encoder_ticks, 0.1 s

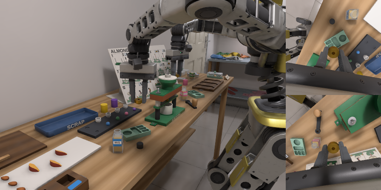R joints 98 40 -98 121 -86 85 -63, 357 -117 975, 0 0 -100, 60 80 0, 29. L joints 116 51 -125 106 -77 72 141, 432 252 963, -1 0 -100, 100 5 -1, 27. Torso joints 425. Base. Camera 231 891 1193, 27 -91 -31, -96 -28 0
3162,2498,936,3419,1070,3011,1331,29,3370,2628,620,3253,1167,2868,3648,27,425,0,0,2048

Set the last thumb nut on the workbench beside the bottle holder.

3146,2581,905,3441,1034,2991,1566,19,3321,2695,650,3185,1129,2894,3581,19,425,0,0,2048
